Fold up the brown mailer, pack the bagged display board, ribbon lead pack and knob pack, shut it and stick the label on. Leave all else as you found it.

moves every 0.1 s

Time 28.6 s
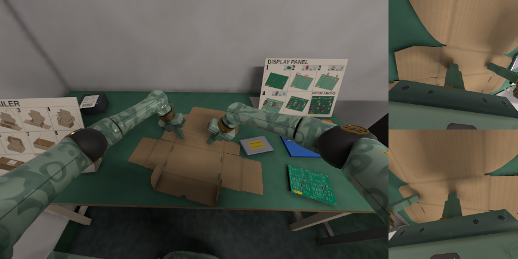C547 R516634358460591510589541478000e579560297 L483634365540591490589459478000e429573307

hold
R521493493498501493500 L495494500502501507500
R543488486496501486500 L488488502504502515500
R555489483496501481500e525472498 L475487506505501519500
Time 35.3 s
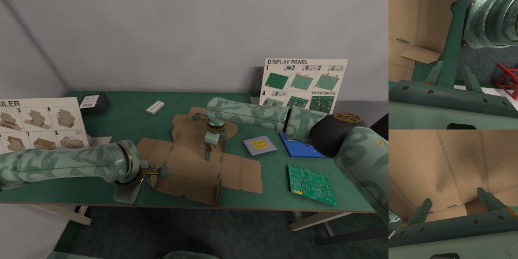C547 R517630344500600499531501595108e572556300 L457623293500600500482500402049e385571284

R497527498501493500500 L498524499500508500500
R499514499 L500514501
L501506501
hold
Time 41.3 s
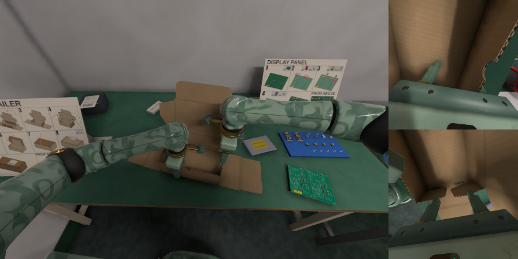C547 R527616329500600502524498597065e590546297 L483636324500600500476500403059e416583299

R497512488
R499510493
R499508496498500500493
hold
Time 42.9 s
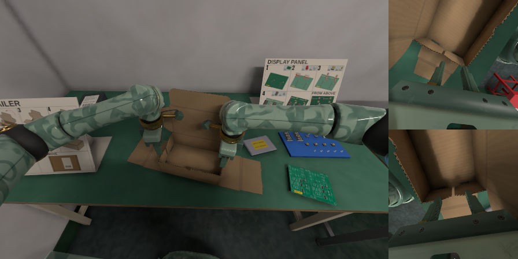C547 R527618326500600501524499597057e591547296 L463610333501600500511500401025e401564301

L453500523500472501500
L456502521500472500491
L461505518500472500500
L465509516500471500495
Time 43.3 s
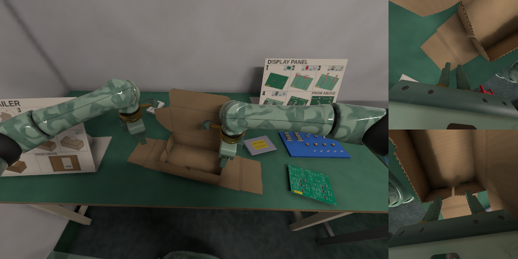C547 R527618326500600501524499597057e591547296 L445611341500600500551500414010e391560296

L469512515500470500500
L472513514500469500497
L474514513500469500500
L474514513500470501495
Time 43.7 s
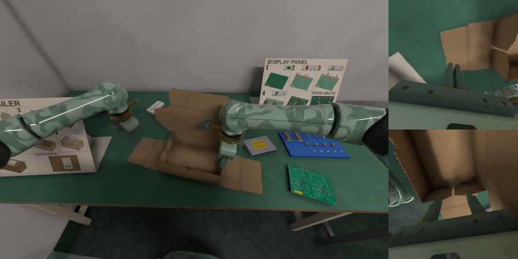C547 R526618326500600501524499597057e591547296 L433617347501600500584499446000e387560292

L474514513500470501500
L476513512500472500500
L485509507500482500500
L494503503
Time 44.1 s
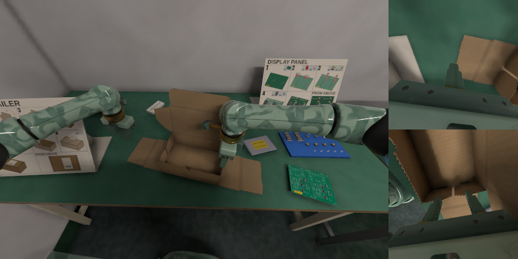C547 R527618326500600501524499597057e591547296 L425621351500600499597500476000e386561291

L500500501501499500500
hold
hold
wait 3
L500501500
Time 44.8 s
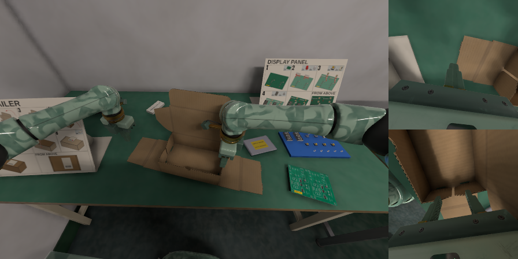C547 R526618326500600501524499597057e591547296 L425621351500600500597500476000e386561291

hold
hold
hold
L500513501
L500526501
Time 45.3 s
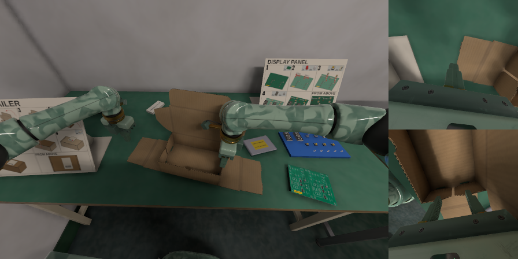C547 R526618326499600501524499597057e591547296 L425623351500600500597500476000e386562291

L500532501
L499529502500501500500
L499523502
L500516501
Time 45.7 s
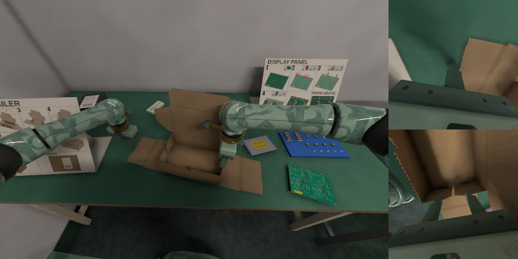C547 R527618326500600501524499597057e591547296 L425635351500600500597500475000e389567290

L500508500
hold
hold
L504503499
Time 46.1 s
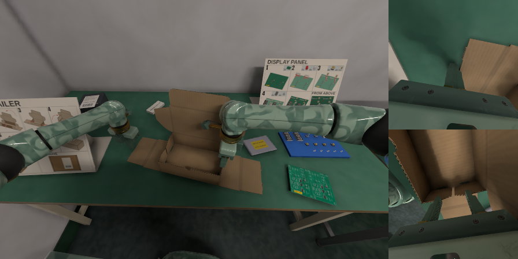C547 R526618326499600501524499597057e591547296 L424636352500600500597500475000e389568291

L508503497
L511502497
L511501497
L509495498499500498500
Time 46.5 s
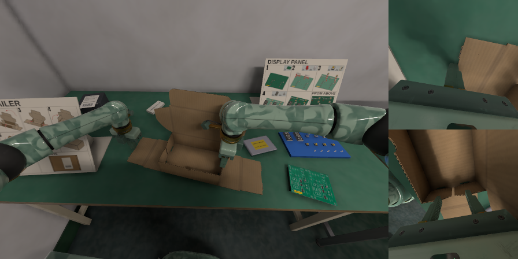C547 R527618326500600501524499597057e591547296 L427636351499600500597501475000e390568291

R500509498499500500500 L508488498499500495500
R500509498 L511480497498500492500
L515477497497500490500
L519477496498501491500
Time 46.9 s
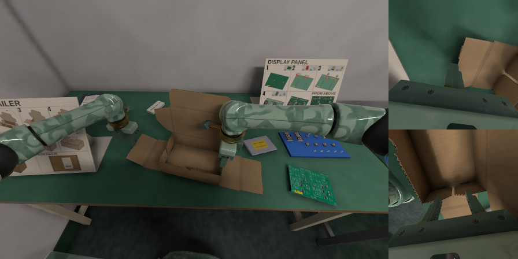C547 R527618326500600500524500597057e591547296 L428630350507600498597493476000e388565290

L523480495
L526485494500500499500
L528491493501500503500
L529497493501501505500
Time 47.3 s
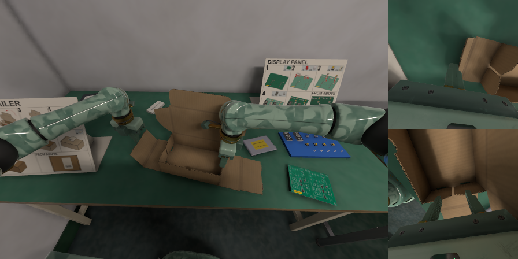C547 R526618326499600500524500597057e591547296 L438622348506600499597494476000e389563293

L524498495502501507500
L515499497
L507500498500500502500
hold
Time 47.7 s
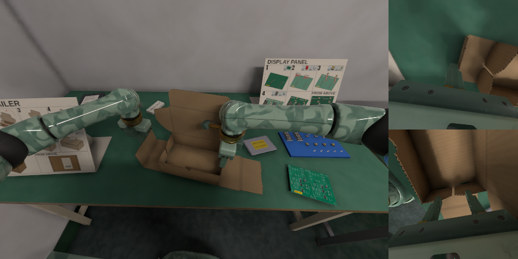C547 R526618326499600500524500597057e591547296 L442622347500600500597500475000e392563296

L501500500500500500500
L501500500
hold
L502500499
L508499498
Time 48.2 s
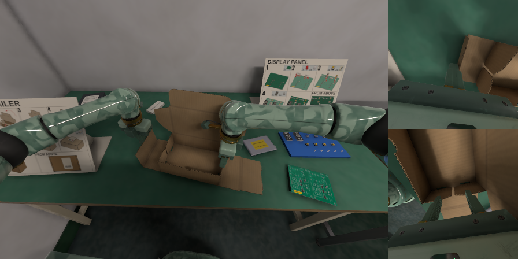C547 R526618326499600500524500597057e591547296 L443621347500600500597500475000e392563296

L514497497
L515490496e506500505
L513482497500500499513
L513479497499500497500
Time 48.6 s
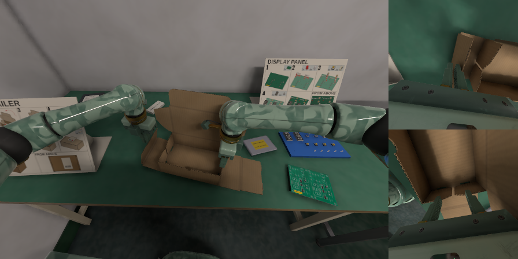C547 R526617326499600500524500597057e591547296 L448617345500600500597500475006e394562297

L515479497499500495540
L517483497498500490540
L518488496496500486540
L519497495495500483531
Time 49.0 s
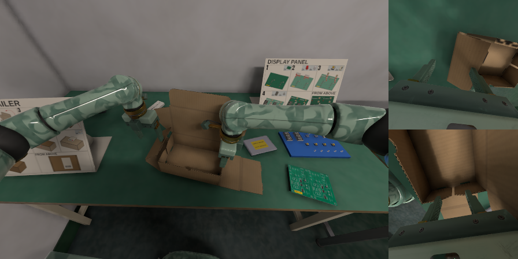C547 R526618326499600500524500597057e591547296 L455610344513599497596486475082e394560298

L520505495496500483507
L519511495497500487500
L517514496497500490495
L516515496498500493500
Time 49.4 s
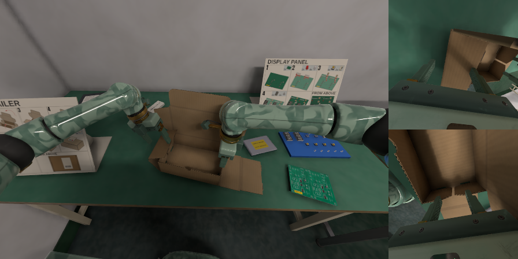C547 R526617326499600500524500597057e591547296 L463614341534593491591464477084e394566296

L516514496499500495484
L517511496
L516508496500500500486
L515506497502500504500
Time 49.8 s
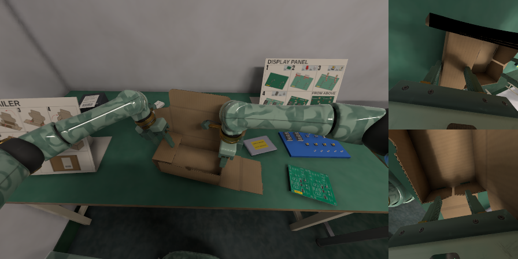C547 R526618326499600500524500597057e591547296 L470618340536593491590462477054e397569296

L513506498504500506495
L509509501508500509500
L504512504511499512495
L501514507515498512500
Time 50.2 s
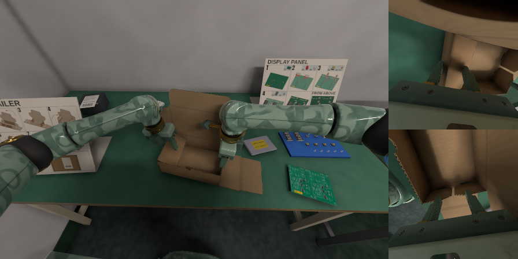C547 R526618326499600500524500597057e591547296 L473622340522597504594479474045e401570298

L501516508517498509494
L499517510517498508500
L500517511517498506492
L500516511516498503500
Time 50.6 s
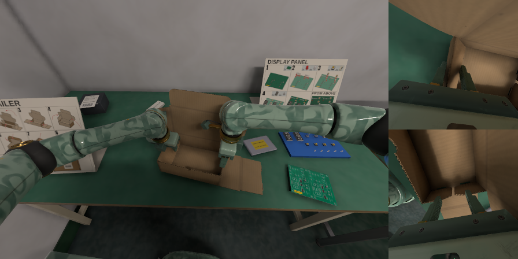C547 R526618326499600500524500597057e591547296 L473628344511595528596497474032e402574297

L500514510514498501488
L496510509509499500500
L495507506504500499490
L495504505502500500490
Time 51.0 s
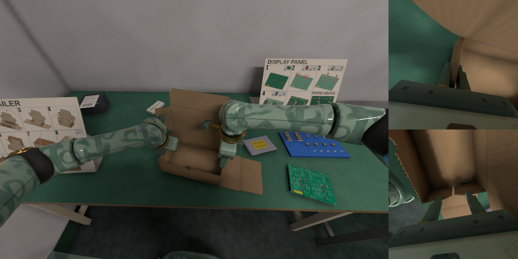C547 R526618326499600500524500597057e591547296 L471631347510592539597500475013e401577294

L498502504501500500493
L498502503
hold
hold
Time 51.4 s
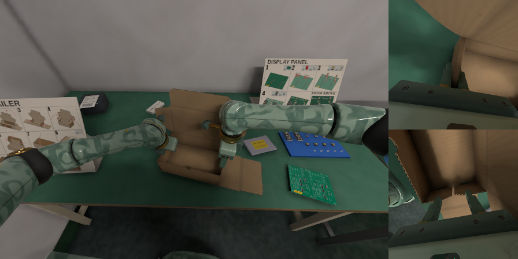C547 R526618326499600500524500597057e591547296 L470631347510591539597500475009e400577294

hold
hold
hold
L500506502
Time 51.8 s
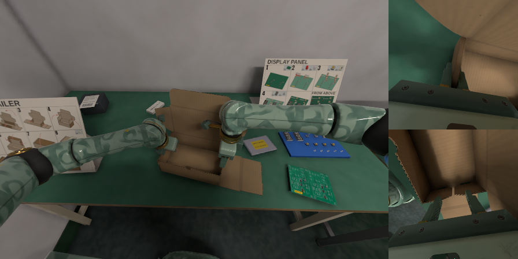C547 R526618326499600500524500597057e591547296 L470631347510591539597500475009e400577294

L501510502
L501515502
L501519502
L501520501
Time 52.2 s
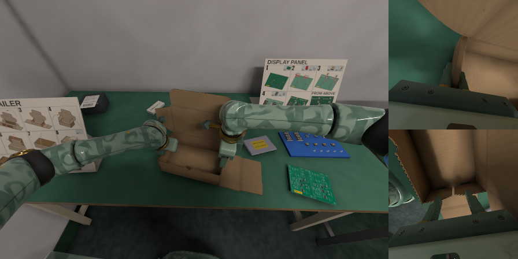C547 R526618326499600501524500597057e591547297 L471633348510591541597501475009e401578294

L501522501
hold
hold
L501519500
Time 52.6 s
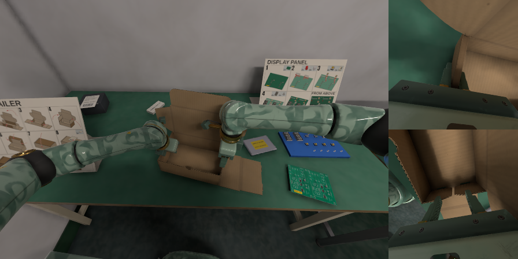C547 R526618326499600501524500597057e591547297 L470634348510591540597501475010e401578294

L501518501
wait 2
R501492499499500500520 L501514501
R503478498499502500500 L501510501
R513477495500512500488 L501509501
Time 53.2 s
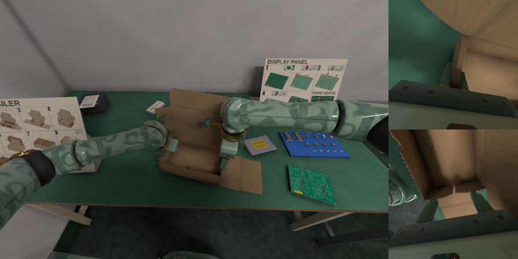C547 R527613325499600500525500597077e592544296 L470634347510591540597501475009e401578294

R525488490500523499460
R531496487500529500500
R531498487499530500486
R530500489499530500500
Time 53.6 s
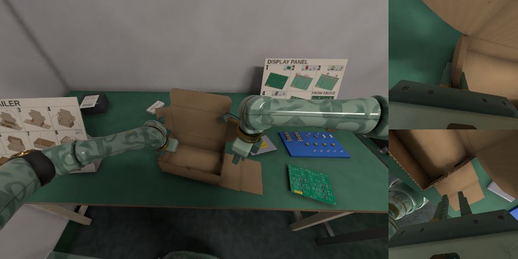C547 R538609320499600501560500580023e603539290 L470634347510591540597501475009e401578294

R530503491499530500491
R530507494499530500500
R530509496499530500496
R529512498499530500500
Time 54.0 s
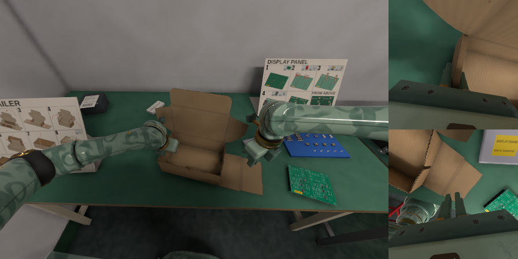C547 R551612316499600500589500546010e613538282 L470634347510591540597501475009e401578294

R528514499500530500497
R529515500499530499500
R529514500499530499495
R528514500500529500500
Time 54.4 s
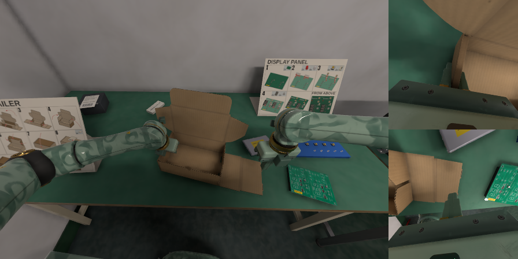C547 R563617316500600500600500503000e619539276 L470634347510591540597501475009e401578294

R526513500500527500500
R517509500500517500500
R506504501500506500500
hold
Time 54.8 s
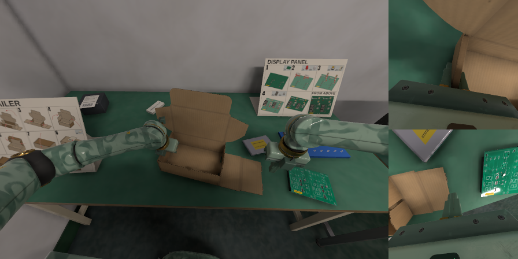C547 R570621315500600500597501477000e622541271 L470634347510591540597501475009e401578294

hold
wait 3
R500501502
hold
hold
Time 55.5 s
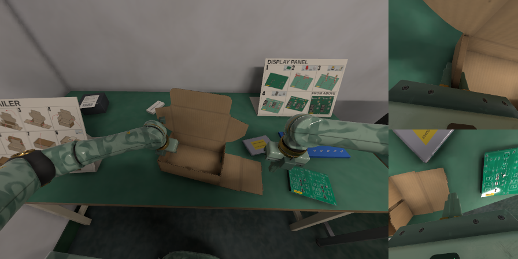C547 R570621316500600500597500478000e622541272 L470634347510591540597501475009e401578294

hold
R501513500500501500500
R501526499e496509504
R501532499500501500500e495512505
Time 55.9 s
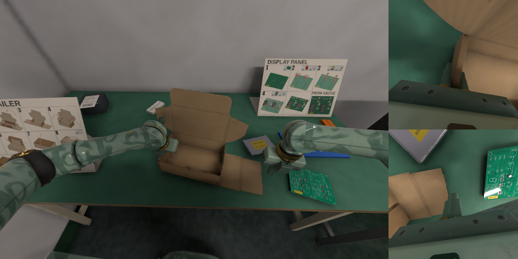C547 R571628316500600500597500477000e621543272 L470634347510591540597501475009e401578294

R500529499500501500500e496515503
R500523499e497513502
R500515500
R500509500
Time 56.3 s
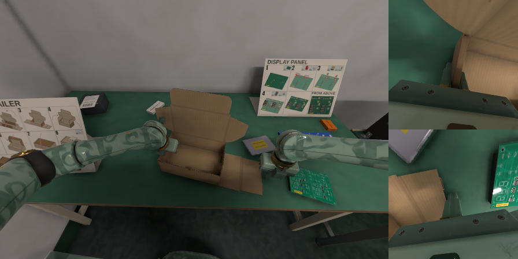C547 R571636315500600500597500476000e620548274 L470634347510591540597501475009e401578294

R500504501
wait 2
R496503502
R492502503
R490501504
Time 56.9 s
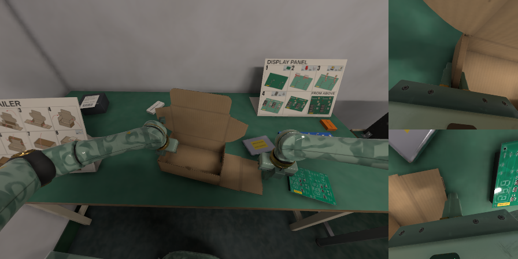C547 R569636315500600500597500476000e619548275 L470634347510591540597501475009e401578294

R491500504
R493494503501500503500
R493486503502500506500
R489479504502500509500
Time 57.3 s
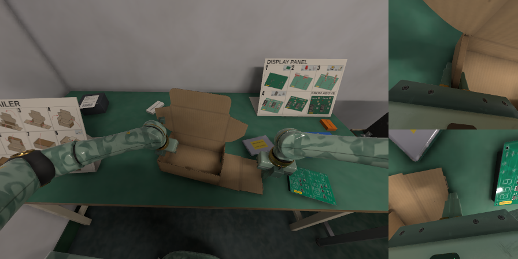C547 R568634316498600501597502476000e619547274 L470634347510591540597501475009e400578294

R486477505502500510500
R482478506502500508500
R479481507
R476486507500500500500
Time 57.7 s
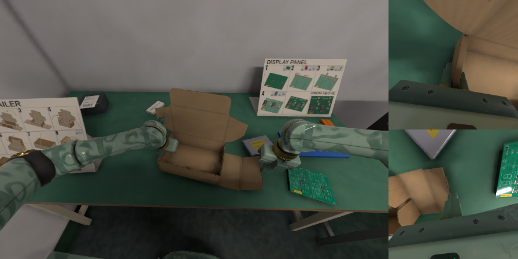C547 R562624317489599503596511475000e620544273 L470634348510591539597501475009e401578294

R478491507499500496500
R480494506498500493500
R482496506498500492500
R488499504499500495500
